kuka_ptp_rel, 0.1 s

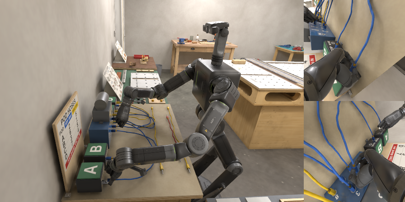R joints 50 5 -46 76 38 -79 -61, 564 0 92, 47 -28 -83, -3 94 -34, 2, tips 21 34 106, 18 58 108, 7 45 62, -11 43 56, -22 42 51. L joints 47 40 -30 51 78 -72 -119, 585 412 32, 50 18 -85, 8 96 25, 3, tips 18 -34 106, 18 -58 108, 7 -46 62, -10 -44 55, -23 -42 51. Torso joints 384. Base. Camera 483 1093 784, -10 -90 -43, -99 9 5

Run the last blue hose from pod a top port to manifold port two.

R: GRIP(0.0)
L: GRIP(0.0)
